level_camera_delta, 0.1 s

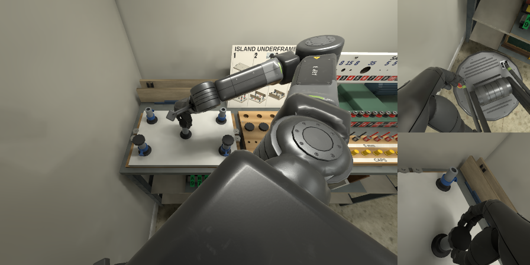R -55 475 393, -1 100 -1, -59 0 80, 38, tips 15 20 124, 24 72 125, 6 73 125, -10 42 56, -22 41 51. L -178 628 -105, 68 71 -17, 56 -66 -51, 96, tips 15 12 123, 21 -106 124, 4 -106 125, -13 -107 122, -28 -104 102. Base. Head -46 54. Camera 1418, 1 81 58, 100 -1 0

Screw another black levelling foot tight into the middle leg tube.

R500502501500562499485t502518496i499491498m500491497r500501499l500500500 L500500500500500500500 B500500500 E501499
